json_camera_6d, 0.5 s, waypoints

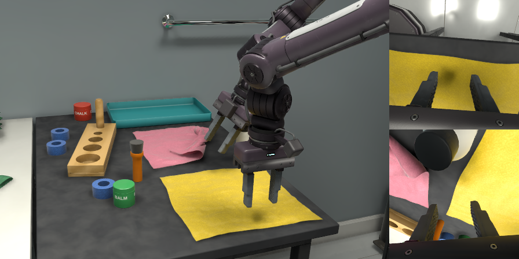R 55 33 1075, -50 82 26, 60 55 -59, 46. L 134 139 855, -2 94 35, -95 10 -31, 46. Base. Camera 487, 2 -94 -35
{"right": {"position": [0.055, 0.033, 1.075], "rotation": [0.624, 0.141, 0.768, 0.597, 0.548, -0.586], "gripper": 0.046}, "left": {"position": [0.134, 0.139, 0.855], "rotation": [0.325, 0.334, -0.885, -0.946, 0.095, -0.311], "gripper": 0.046}, "base": [0.000, 0.000, 0.000]}

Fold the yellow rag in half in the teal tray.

{"right": {"position": [0.055, 0.051, 1.066], "rotation": [0.142, -0.177, 0.974, 0.972, 0.212, -0.103], "gripper": 0.046}, "left": {"position": [0.133, 0.140, 0.854], "rotation": [0.332, 0.334, -0.882, -0.943, 0.099, -0.317], "gripper": 0.047}, "base": [0.000, 0.001, 0.000]}
